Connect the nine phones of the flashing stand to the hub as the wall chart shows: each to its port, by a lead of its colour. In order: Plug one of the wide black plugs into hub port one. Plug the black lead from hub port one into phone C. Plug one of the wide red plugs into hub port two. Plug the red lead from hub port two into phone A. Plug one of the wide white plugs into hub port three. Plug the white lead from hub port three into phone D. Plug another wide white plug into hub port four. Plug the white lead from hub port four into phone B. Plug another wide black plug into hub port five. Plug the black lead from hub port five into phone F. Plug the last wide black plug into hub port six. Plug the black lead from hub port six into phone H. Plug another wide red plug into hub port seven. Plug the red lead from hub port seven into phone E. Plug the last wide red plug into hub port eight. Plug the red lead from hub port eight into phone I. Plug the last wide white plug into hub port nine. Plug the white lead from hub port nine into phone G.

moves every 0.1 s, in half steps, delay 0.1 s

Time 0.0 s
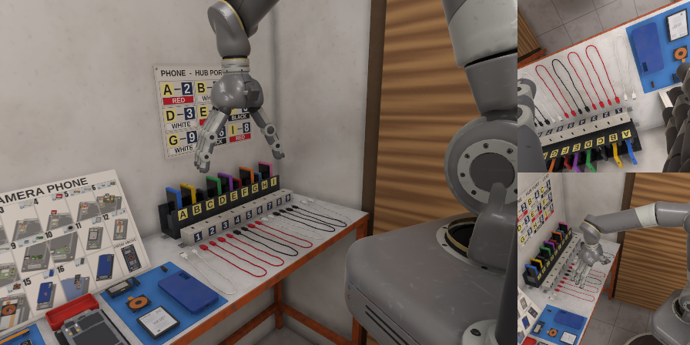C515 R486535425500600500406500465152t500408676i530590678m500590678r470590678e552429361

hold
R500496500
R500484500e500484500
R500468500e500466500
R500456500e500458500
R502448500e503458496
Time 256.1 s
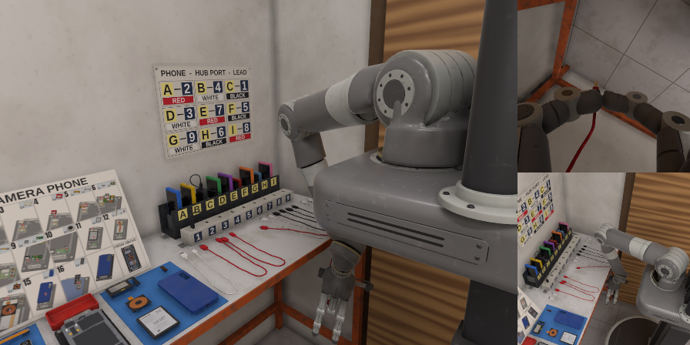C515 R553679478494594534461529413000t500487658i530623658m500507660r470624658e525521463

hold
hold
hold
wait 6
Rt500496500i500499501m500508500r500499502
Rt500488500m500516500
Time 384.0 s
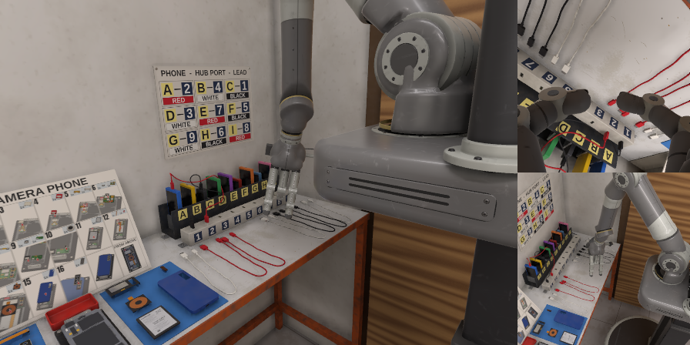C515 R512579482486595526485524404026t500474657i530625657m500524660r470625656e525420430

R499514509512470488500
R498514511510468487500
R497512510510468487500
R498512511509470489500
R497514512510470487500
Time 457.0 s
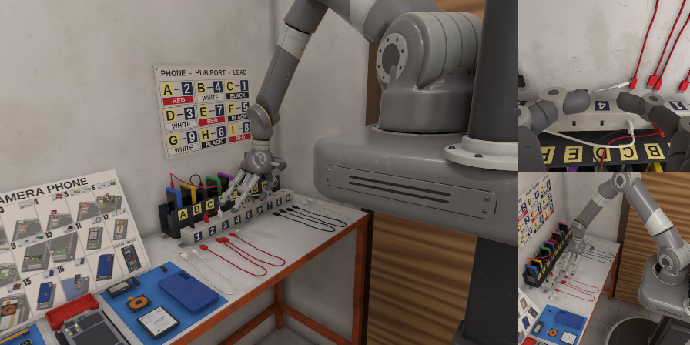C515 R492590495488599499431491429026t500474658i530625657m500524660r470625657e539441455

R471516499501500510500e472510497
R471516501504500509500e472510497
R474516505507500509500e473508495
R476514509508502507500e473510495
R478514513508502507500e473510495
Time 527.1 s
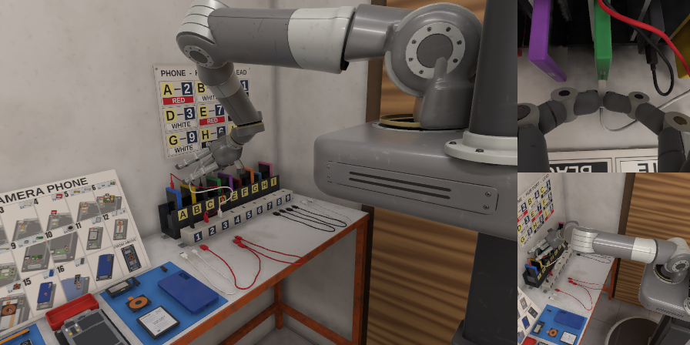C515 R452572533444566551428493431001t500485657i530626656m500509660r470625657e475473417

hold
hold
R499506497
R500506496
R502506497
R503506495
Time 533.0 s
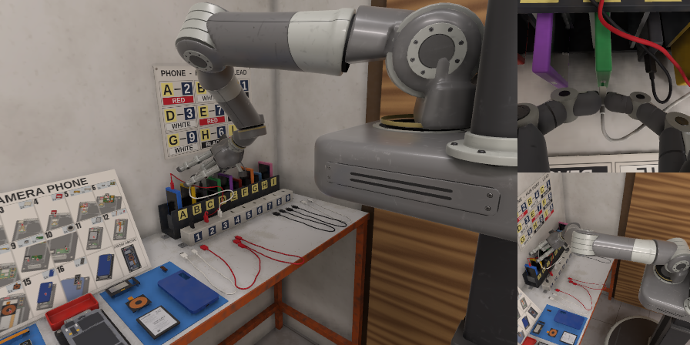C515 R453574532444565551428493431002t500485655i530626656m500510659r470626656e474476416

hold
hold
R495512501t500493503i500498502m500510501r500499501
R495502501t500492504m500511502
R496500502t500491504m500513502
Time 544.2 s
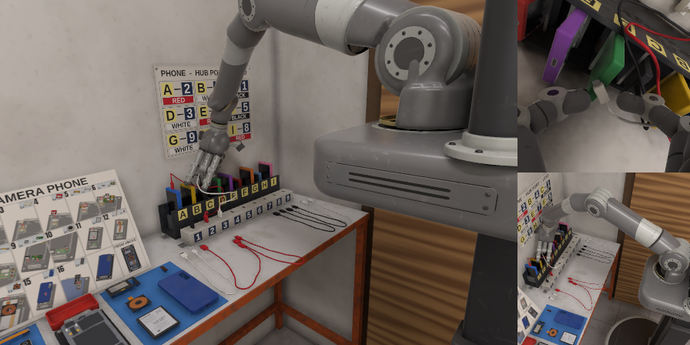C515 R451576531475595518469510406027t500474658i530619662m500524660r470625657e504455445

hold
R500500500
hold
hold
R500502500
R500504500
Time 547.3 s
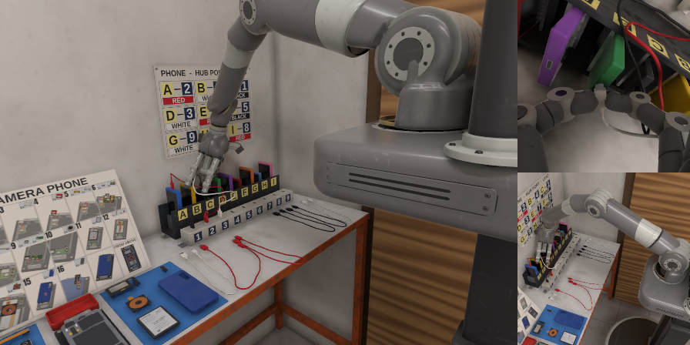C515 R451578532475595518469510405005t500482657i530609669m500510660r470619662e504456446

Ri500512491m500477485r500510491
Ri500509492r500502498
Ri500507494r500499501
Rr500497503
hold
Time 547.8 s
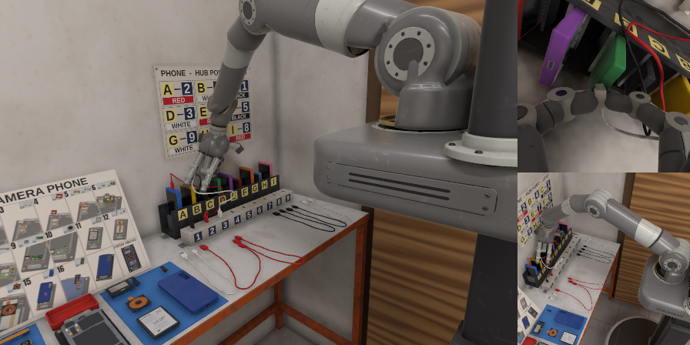C515 R451578532475595518469510406005t500482657i530625656m500511660r470628654e504457446

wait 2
R502492501
R502484501
R502476501
R502472497
R505468491
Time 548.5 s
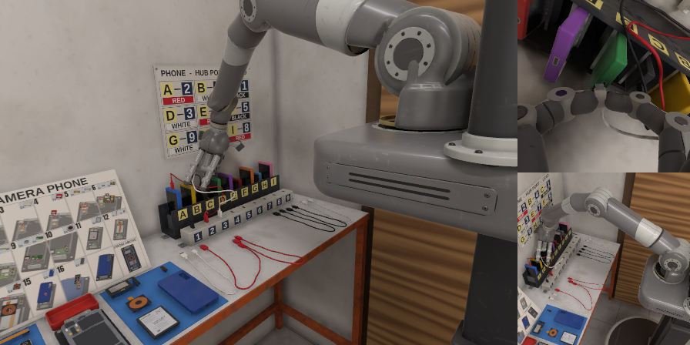C515 R451575532475595518469510406005t500482657i530626655m500511660r470626656e505455445

R511464486
R516466484
R514472488
R507484492
hold
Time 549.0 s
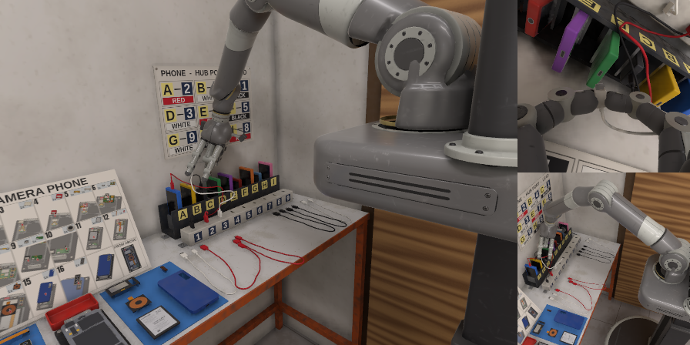C515 R454566529475595519469510406005t500482657i530626655m500511660r470626656e507445442

hold
hold
hold
hold
hold
Re481504489
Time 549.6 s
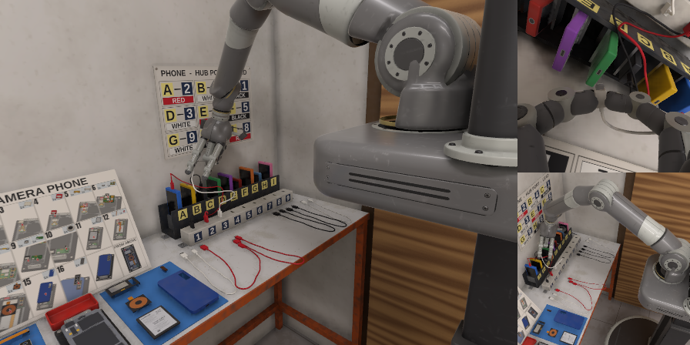C515 R454566528475595518469510406005t500482657i530626655m500511660r470626656e507445441

Re466510479
Re465512477
R500500500e467514478
Re467516478
Re467518478
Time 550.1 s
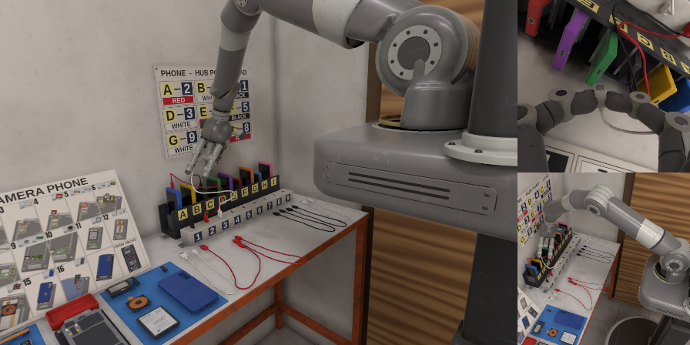C515 R454566528475595518469510406005t500482657i530626655m500511660r470626656e499447437

Re467520478
Re468522479
Re468524479
Re468528479
Re468530476
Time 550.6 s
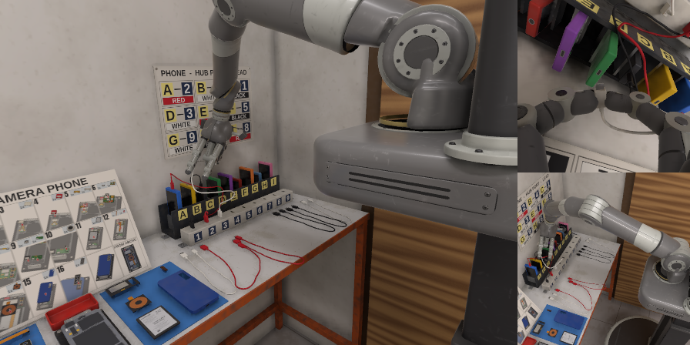C515 R454566528475595518469510406005t500482657i530626655m500511660r470626656e490453431

Re469534477
R505496496
R511490490
R524480479497502501500
R534470467
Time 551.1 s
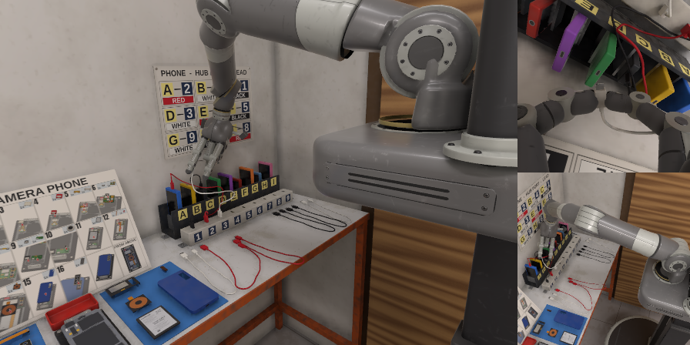C515 R455565527475595518469510406005t500482657i530626655m500511660r470626656e485457426

R542460457496500502500
R550454448493502503500
R556450445493502500500
R556450445493502500500
R557452443493502500500
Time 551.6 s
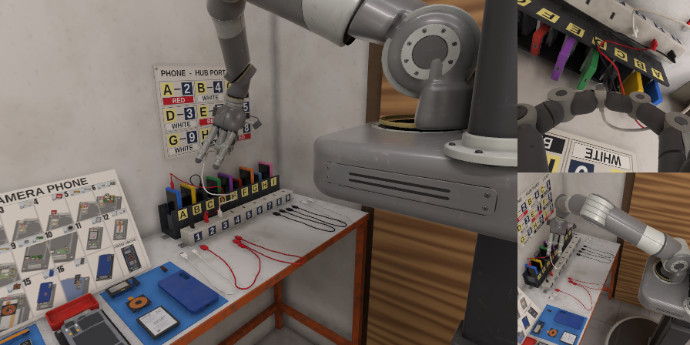C515 R468553515473595515467506406005t500482657i530626655m500511660r470626656e488441417

R561456441493502500500
R563464438495504501500
R565470434496506502500
R569476432498506503500
R571482428499506502500e533450457
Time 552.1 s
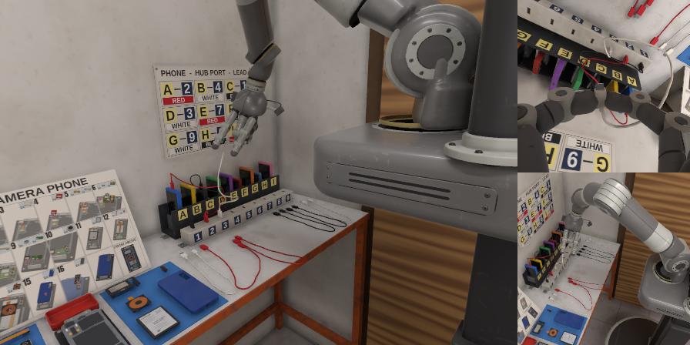C515 R485542498471595513463501407005t500482657i530626655m500511660r470626656e497424406

R571490428499508502500e530458457
R569500432499508502500
R565516439498506499500
R560534447496506495500
R556550454495508492500
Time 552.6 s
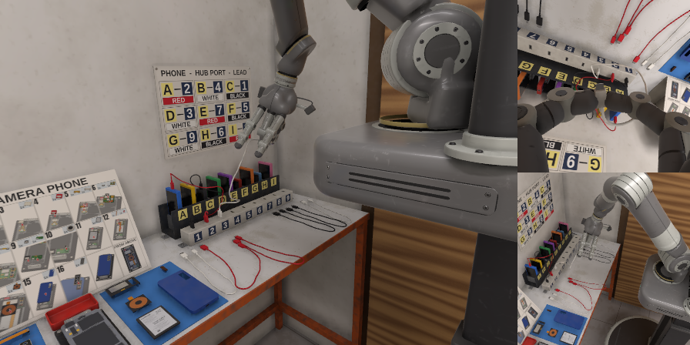C515 R504541479470594515457500410005t500482657i530626655m500511660r470626656e506412396

R548562459495508492500
R549568462497508493500e474528528
R548570463497508493500
R546572467497510493500
R544576470498514496500
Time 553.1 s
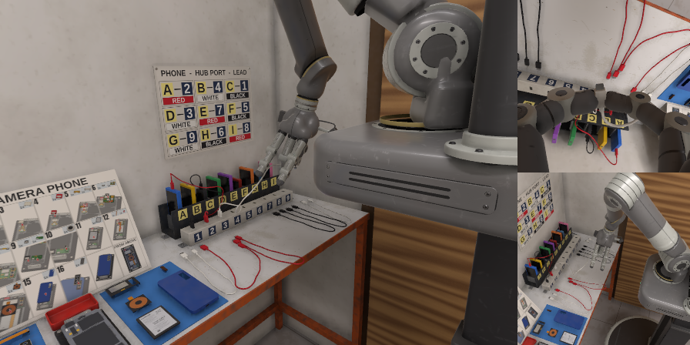C515 R518558467476596514450500413005t500482657i530626655m500511660r470626656e502417402

R542580474500518500500e472556558
R539582477502520501500e470568561
R536582479502520501500e474576566
R536584479502522504500e479584569
R535582481506520506500e487590572
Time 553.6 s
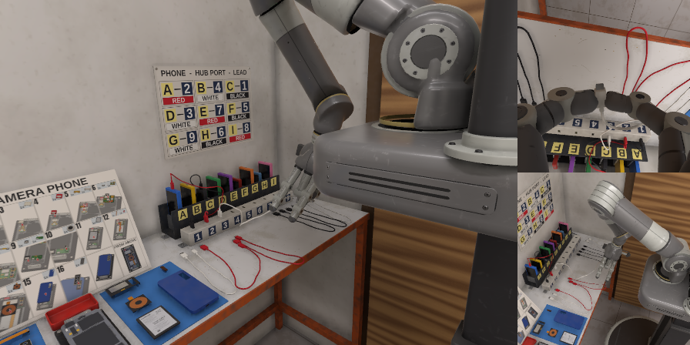C515 R530581460480596517436500423005t500482657i530626655m500511660r470626656e494434419

R535578481507518509500e497594575
R528572480510514515500
R523568481514510520500
R522562483519506523500
R519558484522504525500
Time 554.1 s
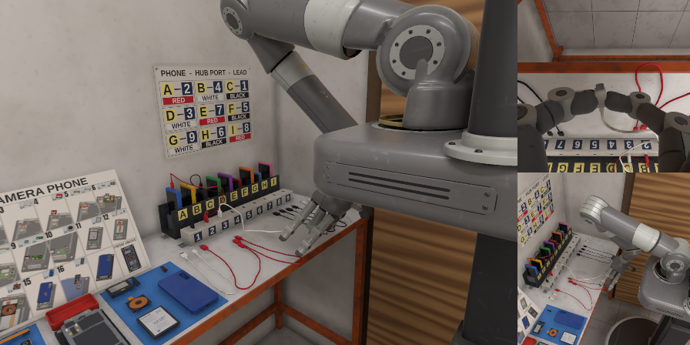C515 R538603455473592528425498434005t500482657i530626655m500510660r470626656e496461441

R515558486521502527500
R512562488521502527500
R508566491521502524500
R503568495518500520500
R497568501514500515500
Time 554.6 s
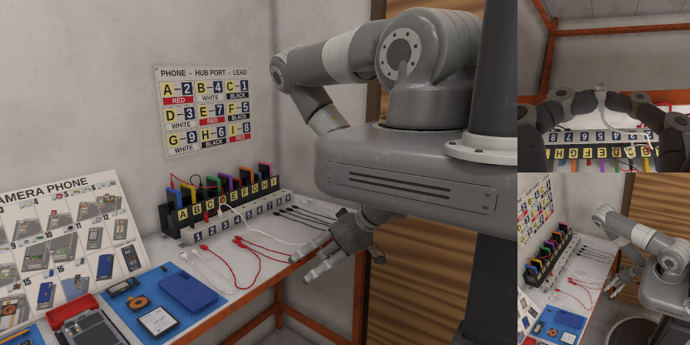C515 R542620452456577546423494436005t500482657i530626655m500510660r470626656e524493464

R494562506514504508500e548582501
R490552508516508500500
R488540509517514494500
R488530512519520488500
R488524512518522483500
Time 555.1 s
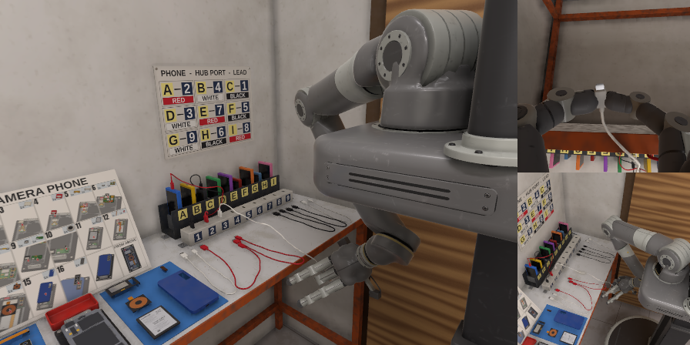C515 R540636454456567560419500441005t500482657i530626655m500510660r470626656e537514465

R487518511519524481500
R487514511519524481500
R488512512519524481500
R489510510519524481500
R492506505514518488500
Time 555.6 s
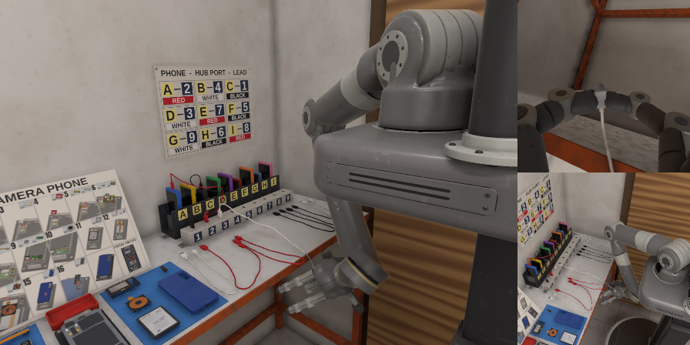C515 R538641457483560579411525462005t500482657i530626655m500510660r470626656e541522464

R496502502506508494500
hold
hold
hold
Re488498497
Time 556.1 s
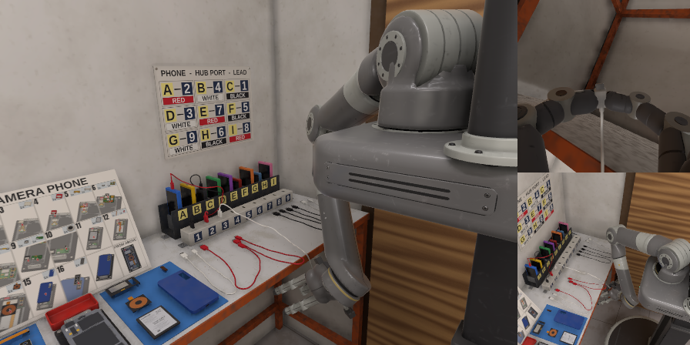C515 R537642458494555583410533472005t500482657i530626655m500510660r470626656e543526463

Re465498493
Re451496489
Re435494484
R500500500500500500500e439496482
Re441496481
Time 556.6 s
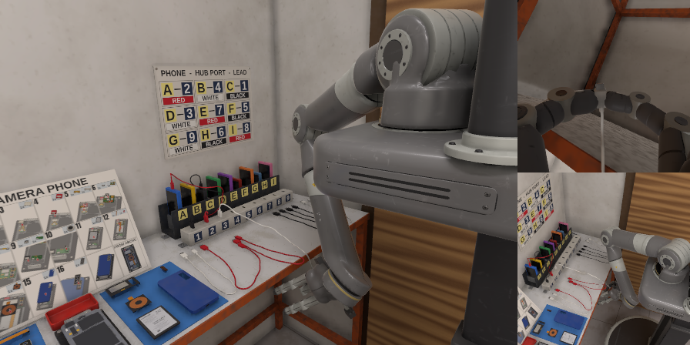C515 R537641458493555583410532471005t500482657i530626655m500510660r470626656e533525461

Re444494480
Re444496476
Re444498473
Re443498470
Re445498467
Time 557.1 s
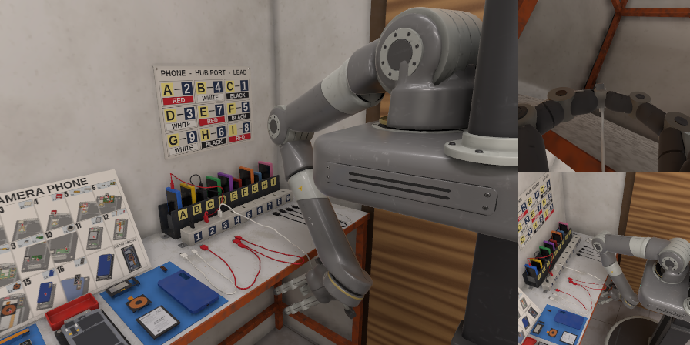C515 R537642458493555583410532471005t500482657i530626655m500510660r470626656e518524454

Re448498466
Re449500465
R499502502505506496500e449504460
R494504506512514488500e456508460
R491506507518522483500
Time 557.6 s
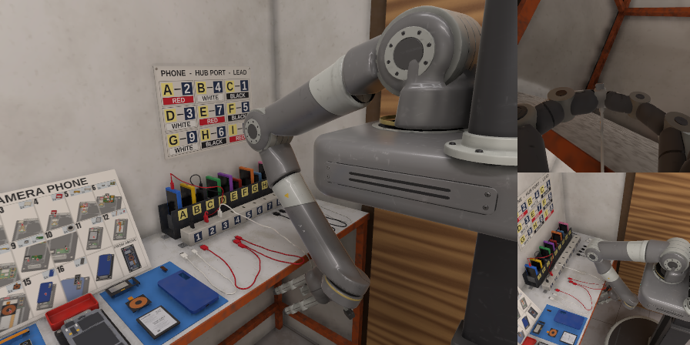C515 R537642459497553585410535475005t500482657i530626655m500510660r470626656e503524445

R495506504519526481500
R496504502519526481500
R499504502519524481500
R500504500517522483500
R498502499515520483500
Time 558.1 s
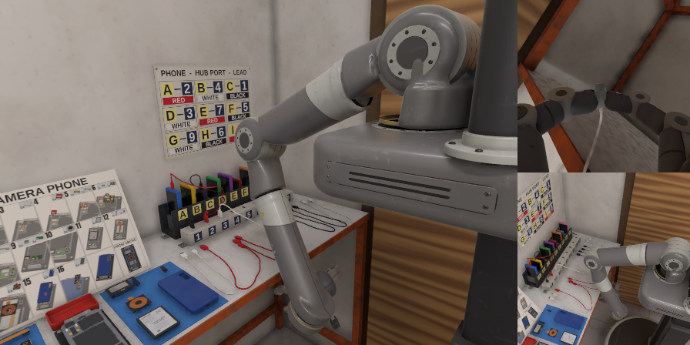C515 R536643460525535590415553503005t500482657i530626655m500510660r470626656e498529437

R500502500512516488500e502520489
R500502500509510493500
R502500501505506496500
R500500500
hold
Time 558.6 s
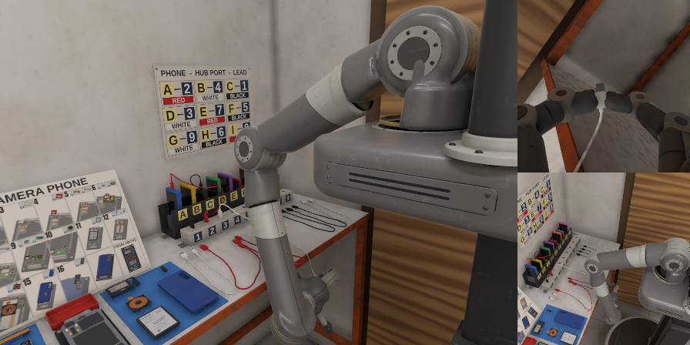C515 R537643460537525589421559517005t500482657i530626655m500510660r470626656e497534433

hold
Rt500511494m500481488
Rt500504498m500492496
Rt500499500m500500501
Rt500498500m500502500
Rt500497500m500503500
Rt500496500m500503499
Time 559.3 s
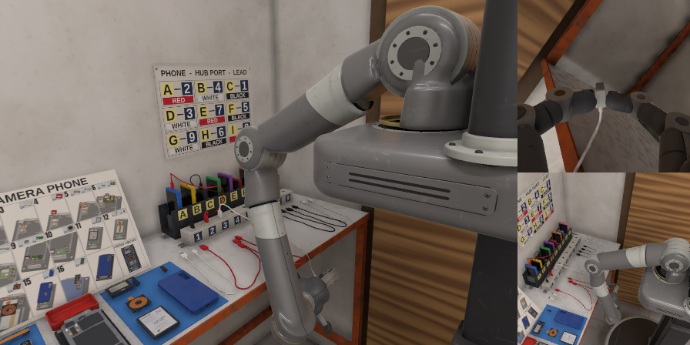C515 R537643460537525589421559517009t500480658i530626655m500512661r470626656e497534433

Rt500489500i500499501m500514499
Rt500487501m500515499r500499501
Rt500491501m500512500
Rt500498500m500505500
hold
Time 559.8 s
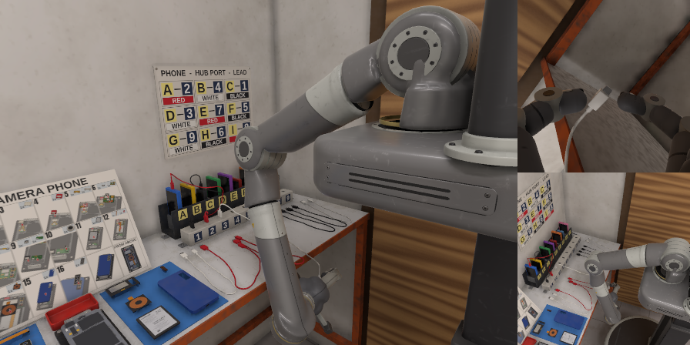C515 R537643460537525589421559517034t500468658i530625656m500526660r470625656e498534433

Rt500503500
hold
Rt500501500
hold
hold
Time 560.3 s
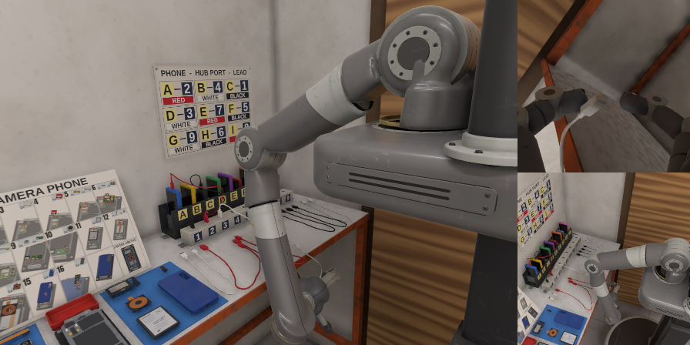C515 R537643460537525589421559517033t500470658i530625656m500527660r470625657e498534433

hold
hold
hold
hold
hold
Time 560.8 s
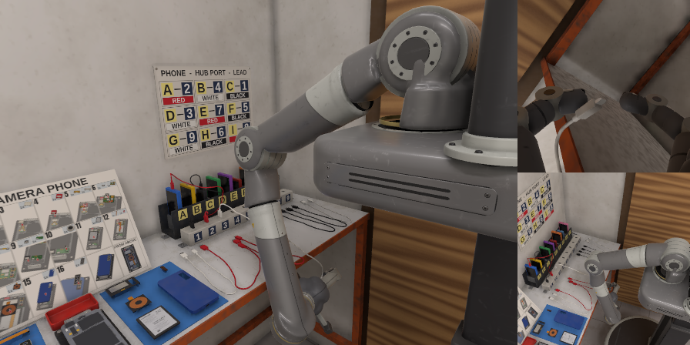C515 R537643460537525589421559517033t500470658i530625656m500527660r470625657e498534433

hold
hold
R500506500
R500520500e501520498
R500534500e500534500
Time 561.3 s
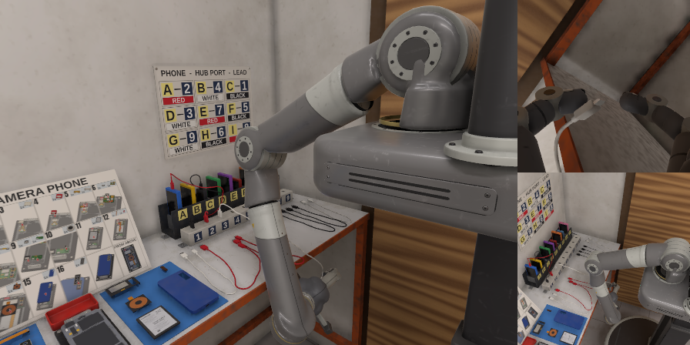C515 R537643460537525589421559517033t500470658i530625656m500527660r470625657e498535433

R501534498e499536502
R500522500e499524502
hold
R500502500
hold
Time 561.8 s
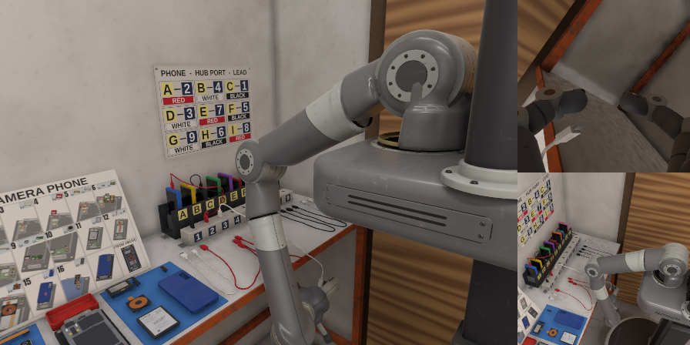C515 R537650460537525589421559517033t500470658i530625656m500527660r470625657e498541433

hold
hold
R501498494
R502498485499500497500t500503499i500497502m500494498r500499501
R502496473t500503500i500499500m500497500r500499500
R501492463t500504499i500498502m500494498r500499501
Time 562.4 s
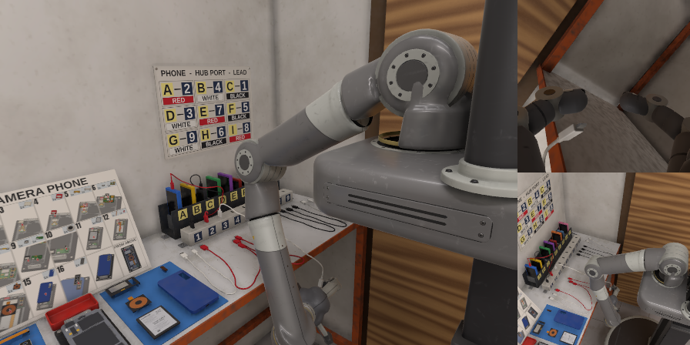C515 R537650458537525589421559516032t500471658i530625657m500527660r470625657e497542432

R495490457t500508497i500495504m500488495r500496504
R492488458497498501500t500500499i500501500m500498500r500502498
R496484467492490505500t500499501m500504502r500503497e486486496
R503482479488484509500
R512482488483480509500i500501499
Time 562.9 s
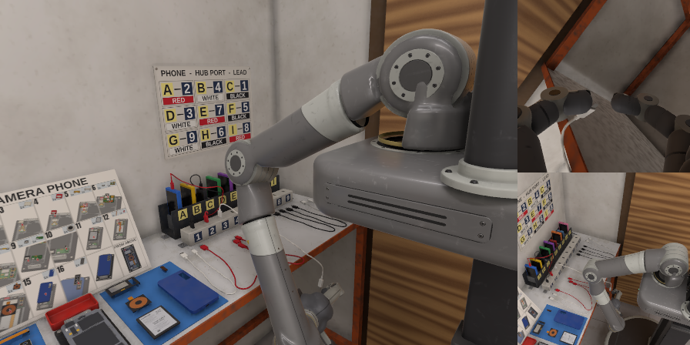C515 R536647448534528590420559511021t500475657i530624658m500520658r470623659e492540428

R514482492480476509500
R517482494481476512500
R517482494481476512500i500502498e504482516
R517482494481474512500e505486515
R516482496481474512500e503488511
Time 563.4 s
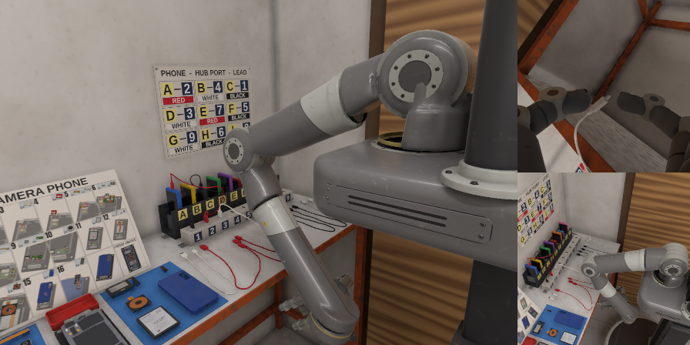C515 R539642445510547588415549483027t500474658i530623658m500524660r470625657e492534432

R514482497482474510500
R512484500482476510500
R509484505479476511500
R507484509479474511500
R504484512479474511500e506488513
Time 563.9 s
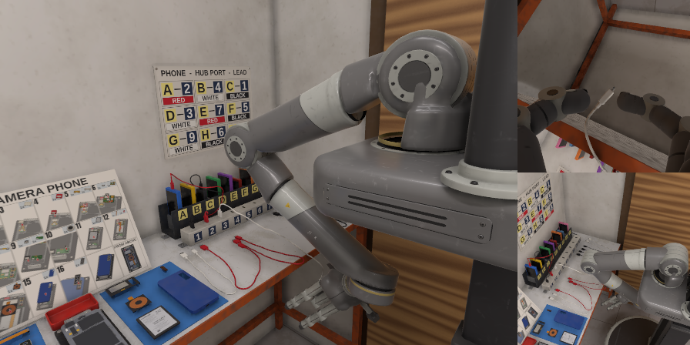C515 R542638445483562576418534455028t500473658i530623659m500524660r470625657e492530435

R503484514481476512500
R503484514481476512500
R503484511479474511500
R502484513481474512500
R502486513484476511500
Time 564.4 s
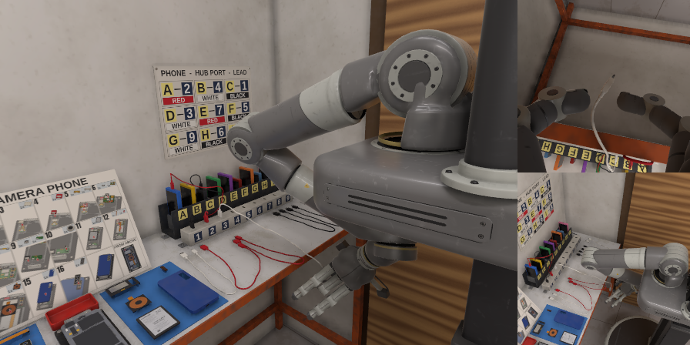C515 R542633447459572556429514431028t500473658i530623659m500524660r470625657e494528437

R503490511486482508500
R503494507490488505500
hold
hold
hold
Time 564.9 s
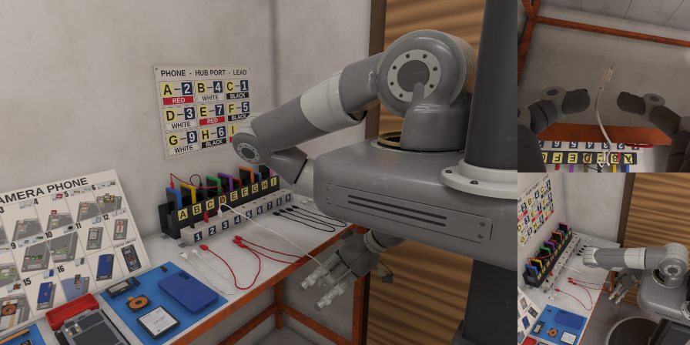C515 R543631449447575540440500420028t500473658i530623659m500524660r470625657e496529440

R499502502496502502500
R497506505491504507500
R496512507487506511500
R493518508482508515500
R492520509478508517500
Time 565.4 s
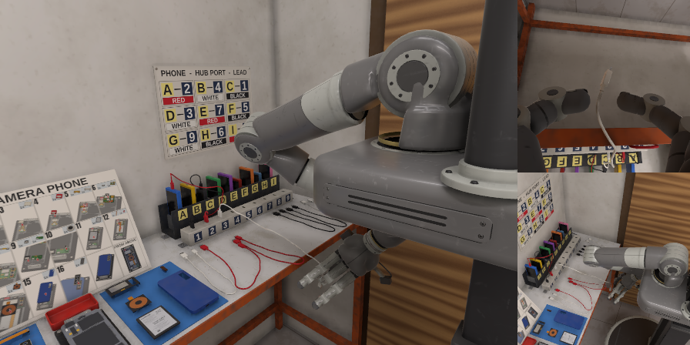C515 R542633450445574537437493422028t500473658i530623659m500524660r470625657e498529441

R492520509478508517500
R490518508480508514500
R488516509482508510500
R485510510487506506500
R480506509493502503500e489500491
